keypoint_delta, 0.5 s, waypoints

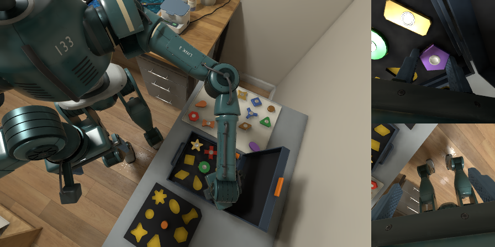R -206 438 77, 0 100 0, -88 0 -47, 110. L 115 705 3, 0 100 0, 34 0 -94, 45. Base. Camera 731, 1 93 37, 100 -1 0

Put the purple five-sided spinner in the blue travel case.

R500500500 L500500500505500486495500514
